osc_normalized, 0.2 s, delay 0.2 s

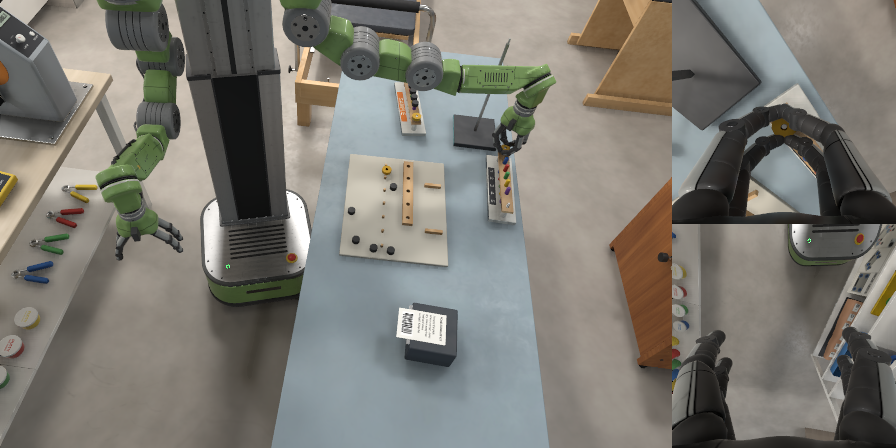R 422 -262 63, 0 0 -100, 0 100 0, 126, tips 18 -74 147, 18 74 147, -18 74 147, -18 -74 147. L 231 796 78, 0 0 -100, 83 56 0, 0, tips 20 0 145, 18 -6 146, -18 -6 145, -18 7 146. Base. Camera 1169 34 1143, -56 15 -82, 19 98 5

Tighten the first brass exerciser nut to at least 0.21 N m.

[0.000, 0.000, 0.000, 0.000, 0.000, 0.000, -1.00, 0.000, 0.000, 0.000, 0.000, 0.000, 0.000, 0.000, 0.000, 0.000, 0.000, 0.000, 0.000, 0.002, 0.003, -0.001, 0.000, -0.009, -0.667, 1.00, 0.000, 0.000, 0.000, 0.000, 0.000, 0.000, 0.000, 0.000, 0.000, 0.000, 0.000, 0.000, 0.000, 0.000, 0.000]
